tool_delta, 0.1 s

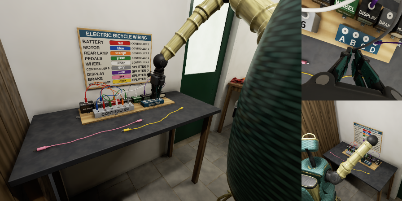R 42 304 860, -8 98 17, 82 -3 57, 11. Base. Camera 408, 1 37 93, 100 -3 0

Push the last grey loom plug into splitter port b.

R519502507502514505489 B500500500
